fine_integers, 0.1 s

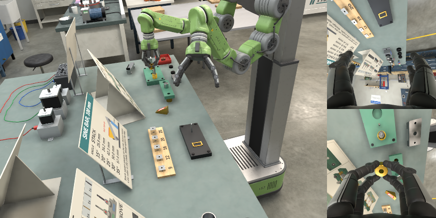R 587 -114 153, 1 0 -100, -96 29 -1, 6, tips 19 -11 146, 18 11 146, -18 10 147, -18 -11 147. L 535 436 284, 30 57 -77, -88 47 0, 126, tips 18 74 147, 18 -74 147, -18 -74 147, -18 74 147. Base. Camera 851 1256 737, -18 -82 -54, -96 27 -8
58660,-11369,15341,-18694,25149,-34,618,1859,-1120,14624,1842,1097,14590,-1842,1044,14651,-1842,-1071,14660,53480,43590,28446,-12881,21464,4653,12610,1842,7401,14657,1842,-7407,14654,-1842,-7406,14655,-1842,7406,14655,0,0,0

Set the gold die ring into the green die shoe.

57569,-16443,15279,-19534,24668,15,0,1764,-516,14390,2042,210,14174,-1642,45,14252,-1642,-80,14262,53465,43553,28471,-12876,21456,4662,12610,1842,7401,14657,1842,-7408,14653,-1842,-7408,14653,-1842,7409,14653,2,-1,0
